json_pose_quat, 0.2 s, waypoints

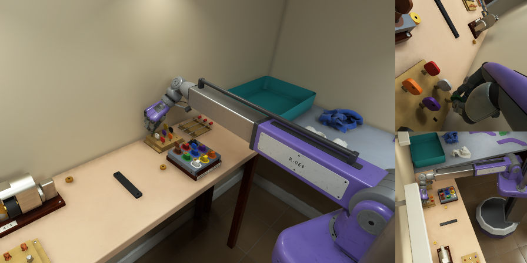R 813 335 63, 30 15 -94, -44 90 0, 0, tips 16 40 121, 24 56 121, 6 54 122, -8 29 72, -16 31 62. Base. Camera -134 577 684, 76 -37 -54, -39 -92 8
{"arm": {"position": [0.813, 0.335, 0.063], "rotation": [0.168, -0.223, 0.959, 0.039], "gripper": 0.000, "thumb": [0.016, 0.040, 0.121], "index": [0.024, 0.056, 0.121], "middle": [0.006, 0.054, 0.122], "ring": [-0.008, 0.029, 0.072], "little": [-0.016, 0.031, 0.062]}, "base": [0.000, 0.000, 0.000]}

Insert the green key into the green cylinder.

{"arm": {"position": [0.804, 0.333, 0.102], "thumb": [0.016, 0.052, 0.116], "index": [0.022, 0.050, 0.120], "middle": [0.006, 0.048, 0.119], "ring": [-0.008, 0.029, 0.069], "little": [-0.016, 0.031, 0.059]}}
